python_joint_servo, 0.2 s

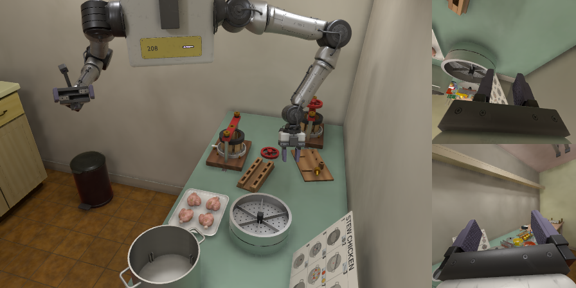R joints -59 10 25 139 -8 44 35, 199 -323 1330, 82 28 49, 28 -96 9, 94. L joints 27 82 -96 116 -5 -31 -94, 238 431 1014, 39 -7 -92, 18 98 0, 38. Torso joints 740. Base. Camera 1226 -27 1757, -83 13 -54, 16 99 0
right.servo_j([-1.028, 0.176, 0.439, 2.429, -0.147, 0.763, 0.616])
right.gripper.move(0.094)
left.servo_j([0.465, 1.431, -1.684, 2.033, -0.092, -0.532, -1.646])
left.gripper.move(0.038)
torso.move(0.740)
base.move(0.000, 0.000, 0.000)

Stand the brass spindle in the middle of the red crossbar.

left.servo_j([0.334, 1.465, -1.635, 1.935, -0.490, -0.412, -1.339])
